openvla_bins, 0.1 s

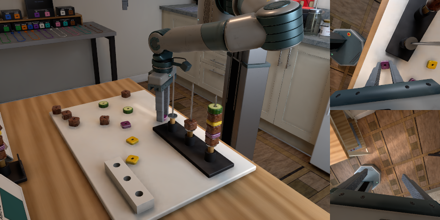R -216 -567 1544, -1 89 46, -8 -45 89, 128. L -8 19 985, -1 89 46, -40 42 -82, 31. Base. Camera 496, 1 -89 -46

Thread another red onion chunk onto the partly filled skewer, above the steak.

128 128 128 128 128 128 255 128 122 125 128 129 128 57 128 128 128
